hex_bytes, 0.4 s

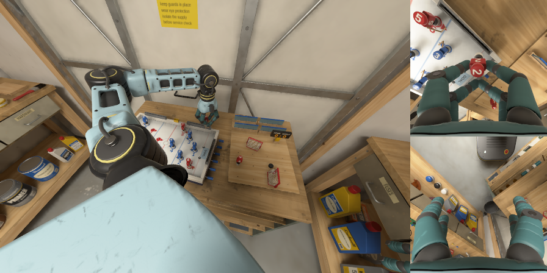R 366 312 -58, 0 100 0, -60 0 80, 112, tips 19 -66 131, 19 66 131, -19 66 131, -19 -66 131. L 12 460 480, 2 100 0, 91 -2 42, 19, tips 19 16 129, 19 -19 130, -19 -5 127, -19 5 127. Base. Head 53 50. Camera 601, 0 77 64, 100 0 0

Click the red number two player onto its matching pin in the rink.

8008047FF800800800000800800800800800800800800800800800800B4D3BA7578027FE41AF6F800800800800800800800800800800800800800800800800800
